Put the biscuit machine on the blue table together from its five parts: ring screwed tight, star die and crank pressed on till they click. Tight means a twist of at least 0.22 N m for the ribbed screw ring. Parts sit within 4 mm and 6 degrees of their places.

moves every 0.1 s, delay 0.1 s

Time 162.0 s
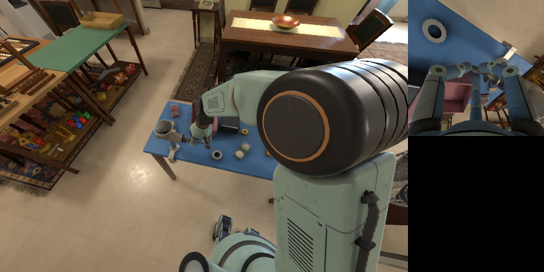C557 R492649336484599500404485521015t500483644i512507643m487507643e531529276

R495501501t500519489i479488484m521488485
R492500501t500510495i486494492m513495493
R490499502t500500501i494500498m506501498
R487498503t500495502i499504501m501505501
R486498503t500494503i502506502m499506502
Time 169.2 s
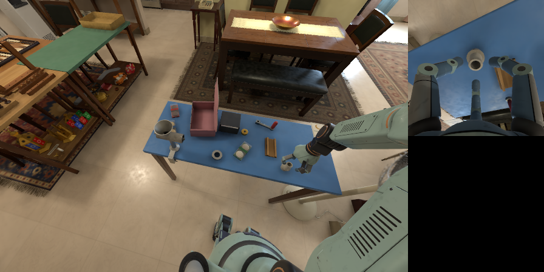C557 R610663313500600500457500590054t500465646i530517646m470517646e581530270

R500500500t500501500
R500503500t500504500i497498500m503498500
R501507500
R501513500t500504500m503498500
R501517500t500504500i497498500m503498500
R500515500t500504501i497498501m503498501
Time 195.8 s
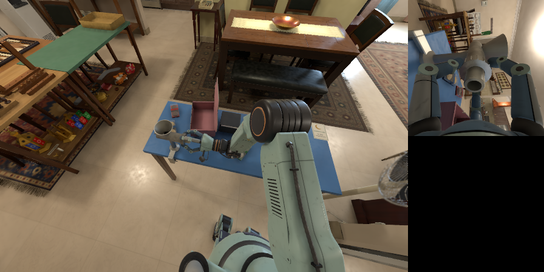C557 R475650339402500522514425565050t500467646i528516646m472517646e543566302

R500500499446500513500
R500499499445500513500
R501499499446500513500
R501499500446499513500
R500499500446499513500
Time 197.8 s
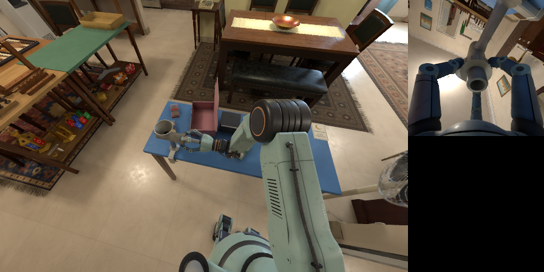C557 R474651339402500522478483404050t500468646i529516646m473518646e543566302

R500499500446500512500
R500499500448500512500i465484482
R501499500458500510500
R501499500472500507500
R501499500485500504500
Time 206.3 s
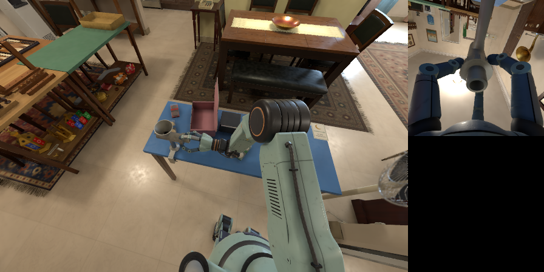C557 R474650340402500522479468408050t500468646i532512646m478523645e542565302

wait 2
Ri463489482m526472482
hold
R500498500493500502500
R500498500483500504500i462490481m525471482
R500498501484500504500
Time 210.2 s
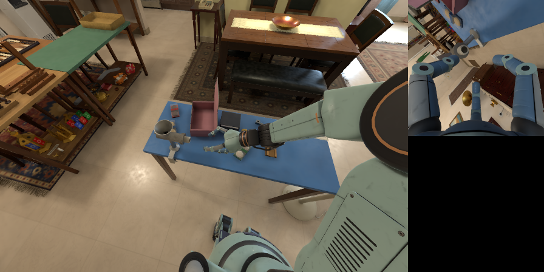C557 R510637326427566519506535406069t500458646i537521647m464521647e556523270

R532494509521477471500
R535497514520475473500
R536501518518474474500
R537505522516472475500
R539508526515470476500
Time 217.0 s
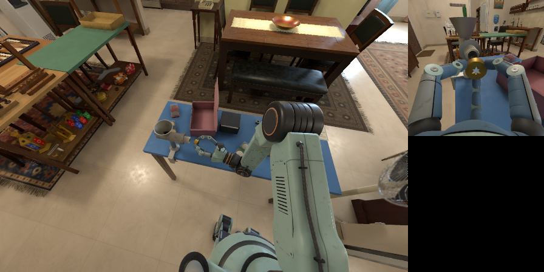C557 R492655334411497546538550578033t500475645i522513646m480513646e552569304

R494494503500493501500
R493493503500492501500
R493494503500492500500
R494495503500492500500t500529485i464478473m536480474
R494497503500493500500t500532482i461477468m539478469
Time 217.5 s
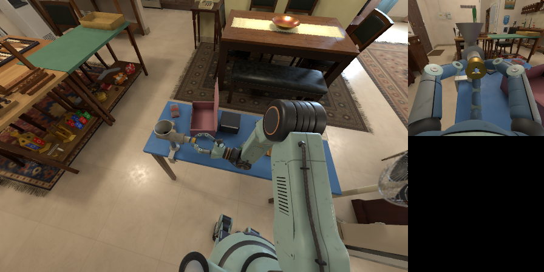C557 R489651335406496534528550582033t500475645i522513646m480513646e552567303

R495499502500495500500t500535478i458475462m542476463
R495500502t500537477i456474460m543475461
R494500501
R493500502
R493500502
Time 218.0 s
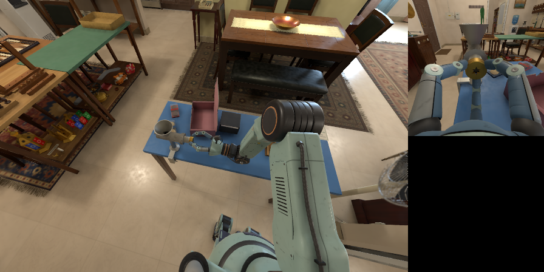C557 R486651336404496527521550584033t500475645i522513646m480513646e550567303

R492499502
R491500502
R492500502
R491499502
R489499503
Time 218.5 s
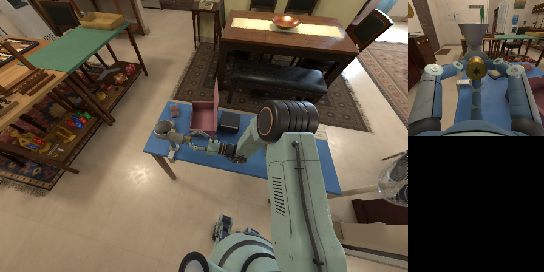C557 R482651337404496527521550584033t500476645i521513646m480513645e548567303

R487500503
hold
R489499503t500536477i457474462m542474462
R493499502
R498499501
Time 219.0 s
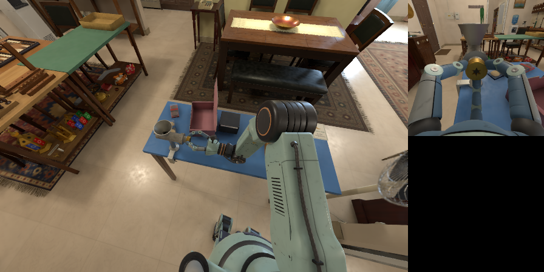C557 R481651337404496527522550584033t500476645i521514645m481513645e547567303

R500499500
R502499499
R502499499
hold
hold
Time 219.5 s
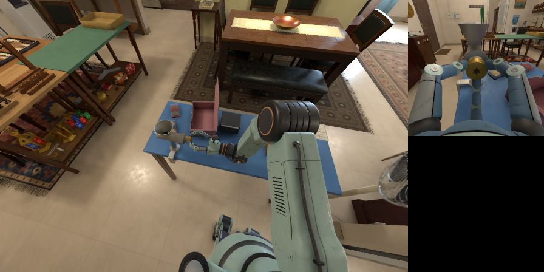C557 R483651337404496527522550584033t500476645i522514646m480513645e549567303

R502499499500500501500t500520491i474484485m525484485
Rt500500499i499500500m501500500
Rt500498500i501501500m499501500
Rt500496500i503502500m498501500
R501500500t500489501i509505500m491505500
R501500500t500480501i518509499m481509499
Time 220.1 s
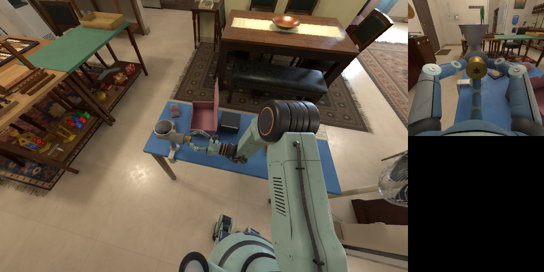C557 R484651337404496527521550584041t500472645i524516646m477515646e549567303

R504500499t500485501i514507500m482508500
R509500497500500499500i508504500m490504500
R518500494497500496500
R528499490493500492500i501500500
R540497485487501486500t500499500
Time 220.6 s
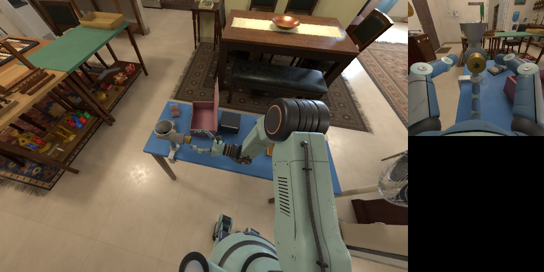C557 R489651335404500527523552582075t500455646i539523647m460523646e552565302

R550495483481502480500
R556493489477505477500
R557493499476508476500
R556493511478510477500
R554494521480512480500
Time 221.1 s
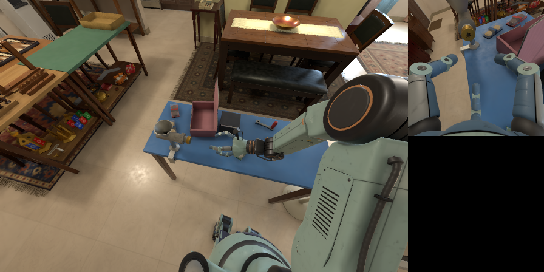C557 R518649331415545528552564556075t500455646i539523646m460523646e566540286

R552495530482513483500
R550497536484514485500
R547498540486514486500
R545499543487514487500
R542502544488514489500
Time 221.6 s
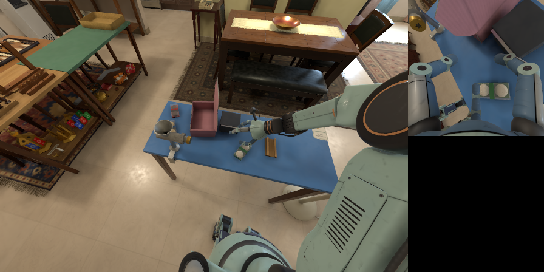C557 R546648348439575527579557520075t500455646i539523646m460523646e568532278

R542504546489515489500
R541505545489515489500
R540507544489514488500
R540510544489515487500
R541514544488515486500
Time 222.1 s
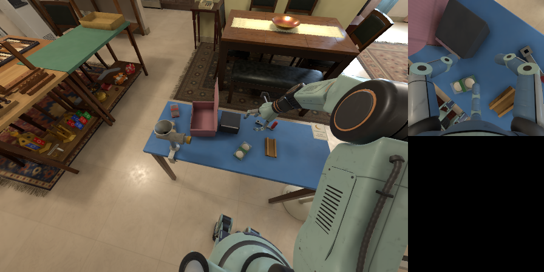C557 R570651372463590522591540487075t500455646i540523646m460523646e571543287

R539517538488515485500
R536520532488515485500
R529521523488514485500
R520522515489511486500
R511517508492508490500
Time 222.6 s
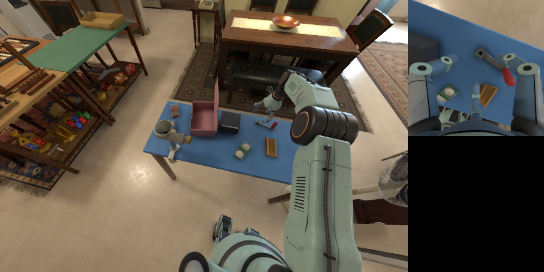C557 R589660388492599506589510456075t500455646i540523646m460523646e573572301

R504512503496505494500
R501505501498502497500
hold
R499501500
hold
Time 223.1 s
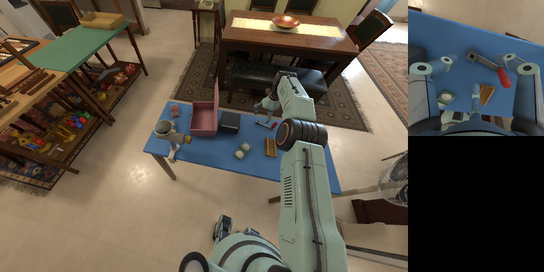C557 R591665389499600500587500451075t500455646i540523646m460523646e571589305

hold
R499509499t500505500i496497500m504498500
R499518499
R499525498500500499500i496497500m504498500
R500528499t500504500i496498500m504498500
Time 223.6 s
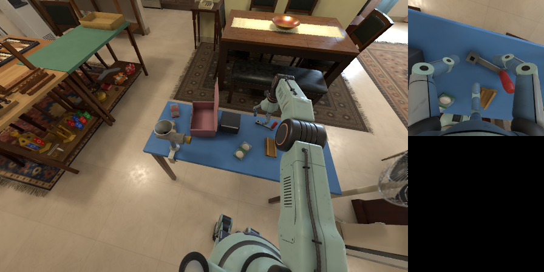C557 R591670388500600500587500451068t500459646i537521647m463521646e571589305

R499524499t500504500i496498500m504498500
R500518500t500504500i496498500m504498500
R500511500t500504500i496498500m504498500
R500506500t500504500i496498500m504498500
Rt500504500i496498500m504498500
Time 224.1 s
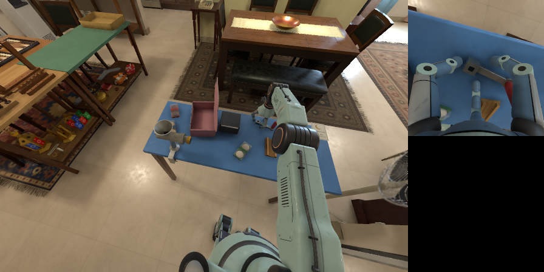C557 R591680388500600500587500451056t500464646i531518647m468519646e570596306

R500501500t500504500i496498500m504498500
Rt500504500i496498500m503498500
Rt500504500i496498500m503498500
Rt500504500i496498500m503498500
Rt500504500i496497500m503498500
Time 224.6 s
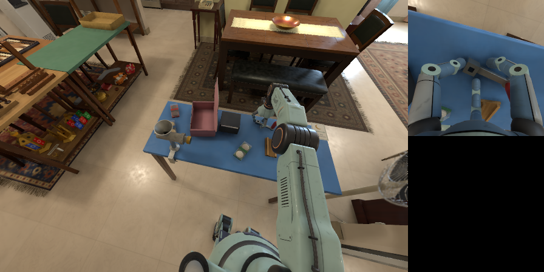C557 R591680388500600500587500451044t500470646i526515647m473516646e571596306

Rt500499500i496497500m503498500
Ri496497500m503498500
Ri496498500m503498500
Ri496498500m501499500
Ri496498500m498501500
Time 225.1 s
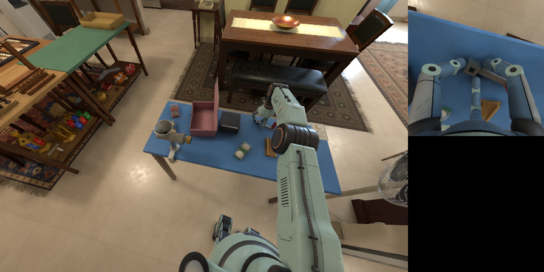C557 R591680388500600500587500451037t500470646i520511647m478513646e571596306

Ri496498500
Ri496498500
Ri496498500
Ri495497500
Ri495497500
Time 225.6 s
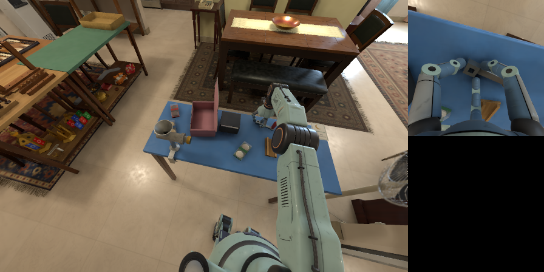C557 R591680388500600500587500451034t500470646i515509647m475514646e571596306

Ri495497499
Rt500503499i496498497m503498499
Rt500513496i486492491m515491494
Rt500516495i484490489m518489492
hold
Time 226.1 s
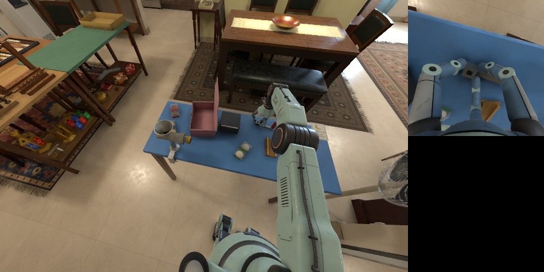C557 R591680388500600500587500451024t500473646i508507645m482510644e571596306

Rt500516494i483487487m514492493
Rt500519491i479484483m518490490
Rt500520491i478484482m519489489
hold
Ri479483483
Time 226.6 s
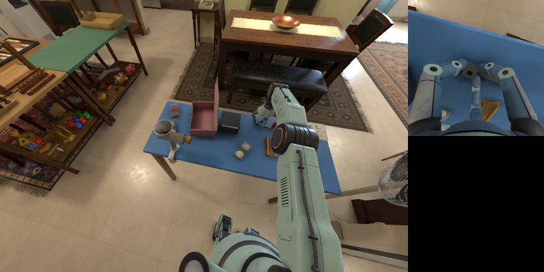C557 R591680388500600500587500451022t500473646i508507645m483510644e571596306

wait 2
R500496500
R500491500501499500500
R499480500503496500500t500520491i480482483
R498468499505490498500t500523489i477480479m523488485
R494457497508480496500t500526487i474478475m526486482
R489451493512471494500t500528484i472477471m529484478
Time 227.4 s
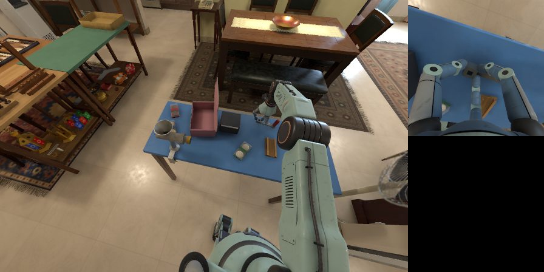C557 R591672388501600504590501457021t500474645i508507645m483510644e570583304

R483449485513466493500t500528485
R479448476512462491500
R477452469509463490500i472476471
R476455465507464489500
R476459462505466488500
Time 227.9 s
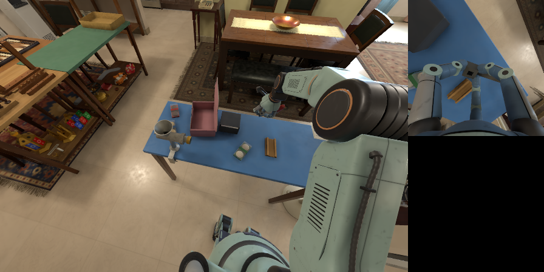C557 R581645380505596529598490518021t500474645i508507645m483510644e564541287

R476460459503467488500
R475462457500468487500
R476465457498469485500
R475465456496470484500
R476465456494471483500
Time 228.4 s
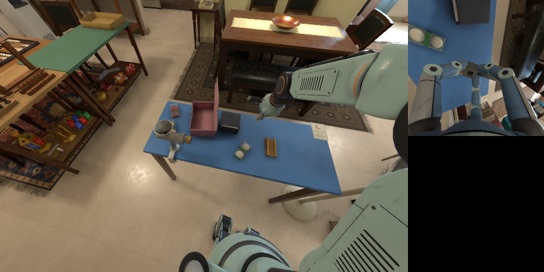C557 R568623359507592538564467569021t500474645i508507645m483510644e557517262

R477466458492473482500i473475471m529485478
R479469463490475481500
R482473470489479482500
R486479478489484485500
R491485486491489489500
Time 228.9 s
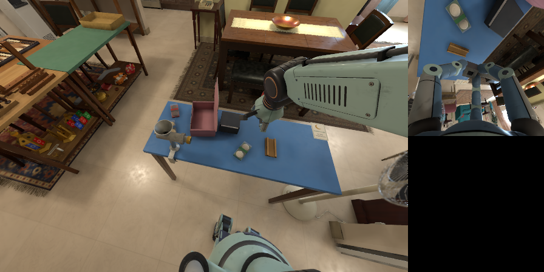C557 R557606338521593531512466593021t500474645i508506645m484510644e552508240

R496491493494494493500
R498495497
Rm528486479
hold
hold
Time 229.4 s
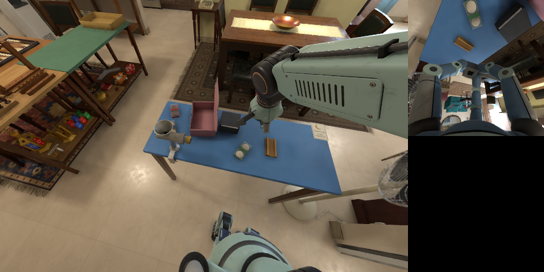C557 R554602333528593525498474597021t500474645i508506645m484510644e551507238

Ri473475472m527486479
B500502500
B500505500
B499508500
B499510500
B499513500
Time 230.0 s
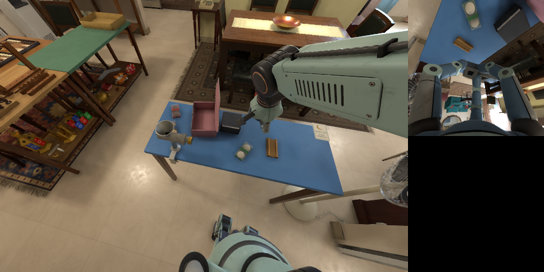C557 R554602333528593525498474597021t500474645i509506645m485511644e552507238

B499516500
Rm526486481 B499519500
B499521500
B499523499
B499524499
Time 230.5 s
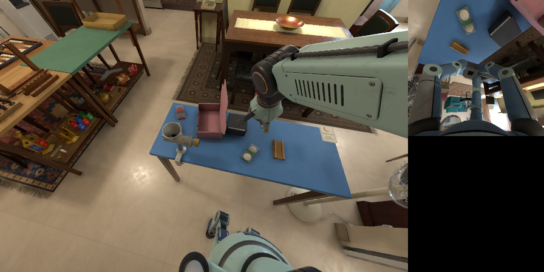C557 R554602333528593525498474597021t500474645i509506645m485511644e552507238

B498527500
B498529500
B498531500
B498532500
B498534500
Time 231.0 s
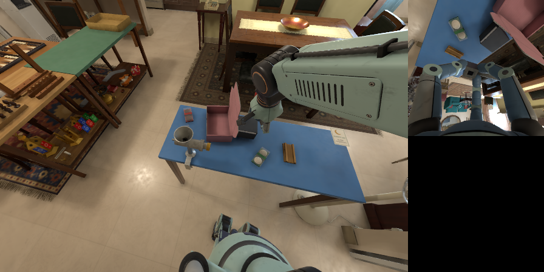C557 R554602333528593525498474597021t500474645i509506645m485511644e553507238

B498536499
Rt501528485i473474472m525486482 B498537499
B498538500
B498539500
B497539500
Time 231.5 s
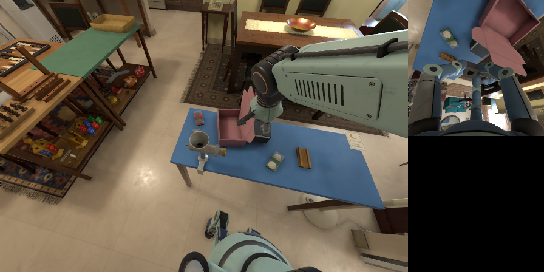C557 R554602333528593525498474597021t500474645i509506645m485511644e553507238

B497540500
B497541500
B498540499
B498539499
Rt501528485m524486482 B498539500
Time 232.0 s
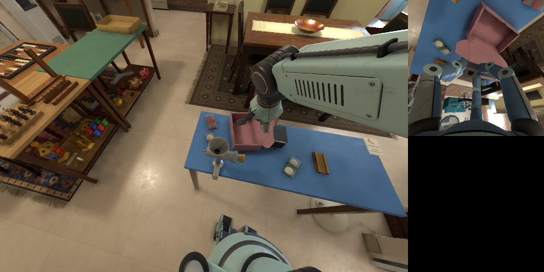C557 R554602333528593525498474597021t500474645i509506645m485511644e553507238

B498539500
B498537500
B497537499
B497536499
Rt501528485m523486483 B498535500
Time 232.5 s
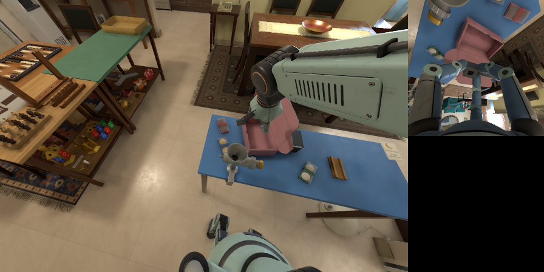C557 R554602333528593525498474597021t500474645i509506645m485511644e553507238

B498533500
B498532500
Rt501528485i473473471 B498530500
B499527500
B499525499
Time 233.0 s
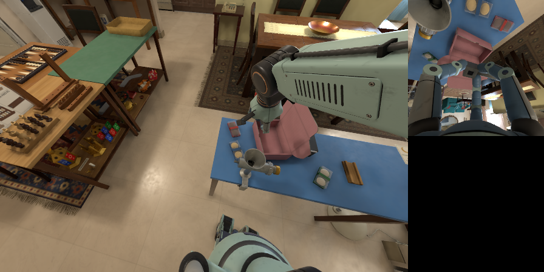C557 R554602333528593525498474597021t500474645i509506645m485510644e553507238

B499524499
Rt501528485m522487484 B498521500
B499519500
B499516500
B499513500
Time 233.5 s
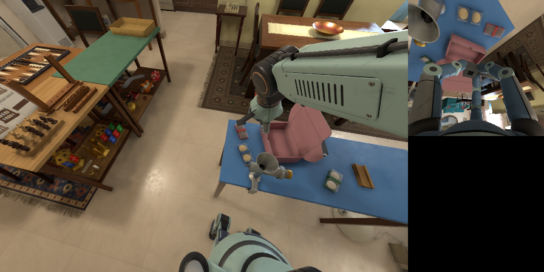C557 R554602333528593525498474597021t500474645i509506645m485510644e552507238

B499511500
B500509500
B500506500
Rt501528485m521487484
Rt501528485
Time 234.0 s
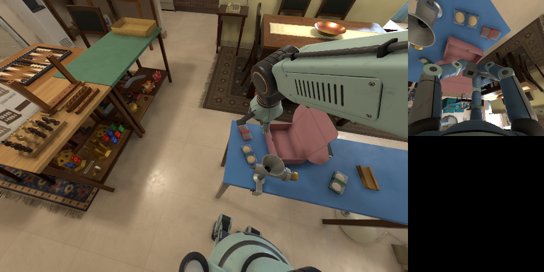C557 R554602333528593525498474597021t500474645i509506645m485510644e552507238

Rt501528486m521487485
Rt501528486
Rt501528486
Rt501528485
Rt501528485i473473470m520487485
Rt501528485
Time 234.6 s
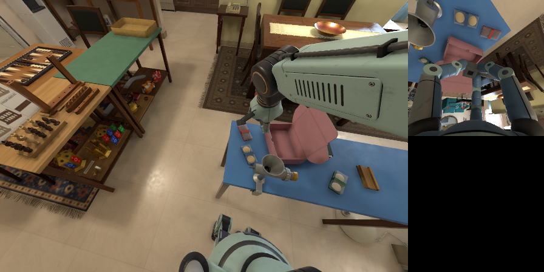C557 R554602333528593525498474597021t500474645i509506645m485510644e551507238

Rt501528485
Rt501528485
Rt501528485
R498504498497498498500t501528485
R495512494493494496500t501528485m520487486
R490521492487490493500t501528485i473472470
R484528489481486490500t501528485
R478534488476483486500t502528485m519488486
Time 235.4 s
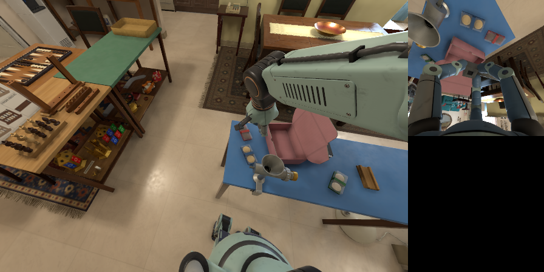C557 R552607331532593517488486598021t500474645i509506645m485510644e550509243

R474537487472482483500t502528485
R473539487471483482500t502528485
R474539487471484481500t502528485i474473471
R477539486470485480500t502528485
R480538485471486479500t502528485
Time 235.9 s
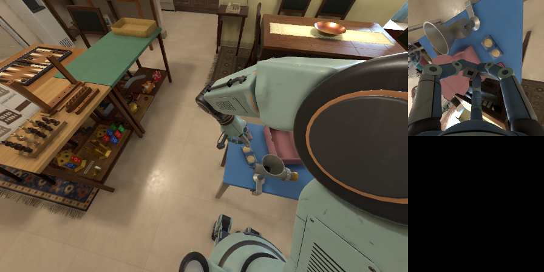C557 R539627322560579485463543582021t500474645i509506645m485510644e533524270

R485539484471485477500t502528485
R490537484472486477500t502528485
R497535484474487478500t502528485
R503532485475488479500t502528485
R508525487479490482500t502528485i474472472m518487487
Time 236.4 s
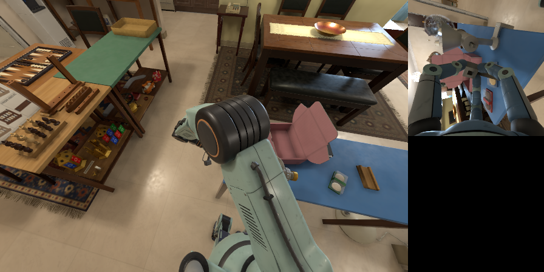C557 R533647313590534474477590536021t500474645i509506645m485510644e510555289

R511518490484492485500t502529485
R511511493489494490500t502528485
R509506496493496494500t502528485i474472471
R505502498497498497500t502528485
Rt502528485
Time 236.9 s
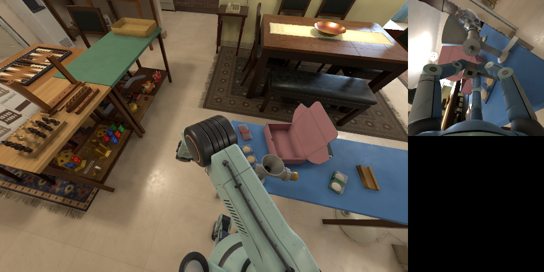C557 R539655308598503482498600507021t500474645i509506645m485510644e503573293

Rt502528485
R500499500500500500500t502528485
Rt502528485
R499499499502500500500t502528485
R499498497505500499500t502528485
R502497494508500498500t502528485
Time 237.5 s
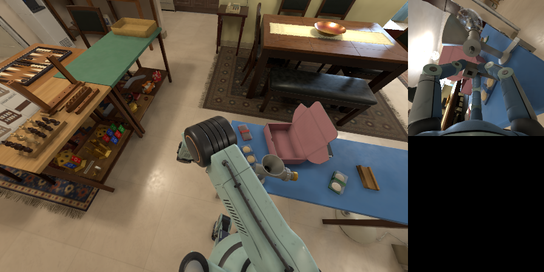C557 R539655308598502482499600507021t500474645i509506645m485510644e503573293

R507496492510500497500t502528485
R511496492509500497500t502528485
R512497492507500498500t502528485
R511498494505500499500t502528485
R510499496t502528485
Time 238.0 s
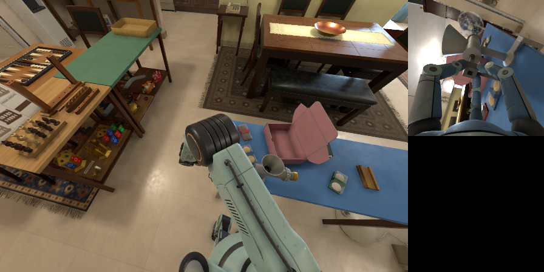C557 R543653304599500483503597522021t500474645i509506645m485510644e504571293

R509500498501500500500t502528485
R509500498t502528485
R508499498t502528485
R508499498t502528485
R506500498t502528485i475473473
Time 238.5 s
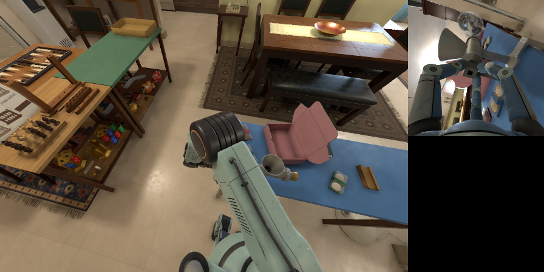C557 R548653303599501483504597525021t500474645i509506645m485510644e507569294

R503500499t502529485
Rt502529484i475473472
Rt502529484
Rt502529484
R502499500t502528485
R505499499t502528485
R508500498t502528485
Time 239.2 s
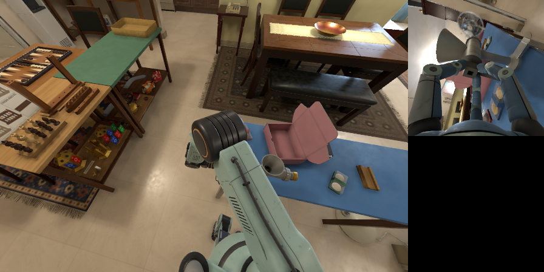C557 R550653302599501483504597525021t500474645i509506645m485510644e508569294

R510500498t502529484
R509499498t502529484m518486486
R509499498t502528485i475473473
R509499497t502527486m518486487
Ri468481470m527483479
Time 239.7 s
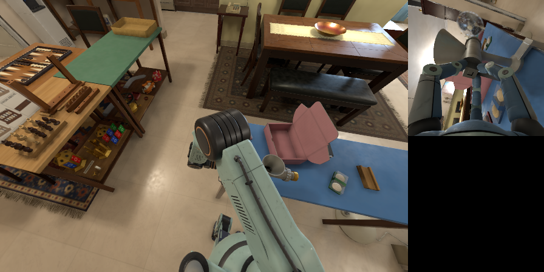C557 R553653302599501483503597525021t500474645i509506645m484511643e511568295

R507499498498500500500
R504499499496500500500
R502499499494500501500
R501499499493500501500
R500499499494500501500
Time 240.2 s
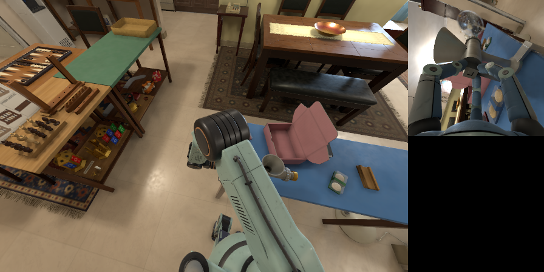C557 R552653302599501484502598519021t500474645i509507645m484511643e509568295

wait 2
Rt500520491i476485481m521487487
Rt500506498i492495496m507496497
Rt500499500i501500500m499501500
Rt500497500i503501500m497502500
Rt500495500i506502500m495502500
R500500500t500482501i526513500m482508502
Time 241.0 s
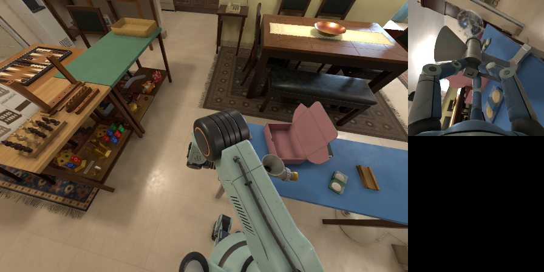C557 R552653302599501483501599515025t500472645i510509645m483512643e509568295

R497500501t500486501i529514500m479509502
R492499502t500494501i519509500m487506502
R484498503500500501500i506503500m496502501
R478494503500500503500
R477480503501500508500
